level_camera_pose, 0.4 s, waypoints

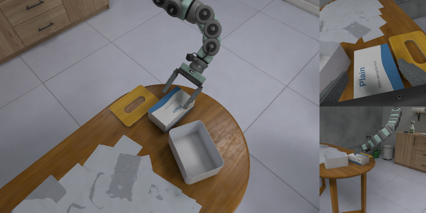R 64 790 550, -57 60 -57, -71 0 71, 110. Camera 896, 0 84 54, 100 0 0
R516698388443560443429500571110

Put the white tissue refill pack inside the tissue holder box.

R512706384444560443429500570110
